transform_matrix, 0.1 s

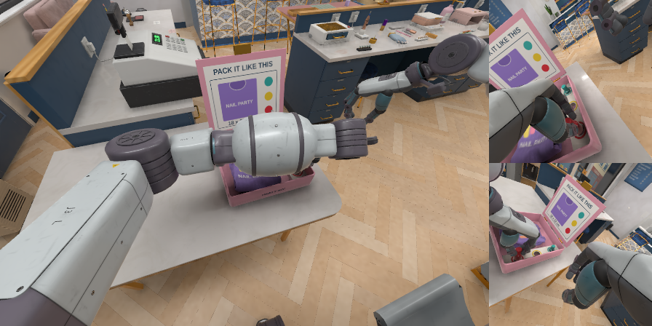R 545 -565 213, 0 0 -100, 87 50 0, 25, tips 21 35 154, 30 81 155, 6 81 154. L 516 -367 100, 1 0 -100, -100 0 -1, 11, tips 22 -41 154, 30 -70 155, 6 -73 155. Base. Head -20 52. Camera 193 -26 621, 58 -21 -79, -34 -94 0
right matrix: -0.498 0.867 -0.004 0.545 0.867 0.498 -0.002 -0.565 0.000 -0.004 -1.000 0.213; gripper: 0.025; thumb: 0.021 0.035 0.154; index: 0.030 0.081 0.155; middle: 0.006 0.081 0.154
left matrix: -0.001 -1.000 0.010 0.516 -1.000 0.001 -0.001 -0.367 0.001 -0.010 -1.000 0.100; gripper: 0.011; thumb: 0.022 -0.041 0.154; index: 0.030 -0.070 0.155; middle: 0.006 -0.073 0.155
base: 0.000 0.000 0.000
head: -0.349 0.906

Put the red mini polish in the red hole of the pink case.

right matrix: -0.498 0.867 -0.004 0.545 0.867 0.498 -0.002 -0.565 0.001 -0.005 -1.000 0.213; thumb: 0.022 0.035 0.154; middle: 0.006 0.080 0.155
left matrix: -0.001 -1.000 0.010 0.517 -1.000 0.001 -0.001 -0.365 0.001 -0.010 -1.000 0.099; gripper: 0.000; thumb: 0.022 -0.048 0.152; index: 0.029 -0.066 0.154; middle: 0.006 -0.068 0.153
head: -0.347 0.907
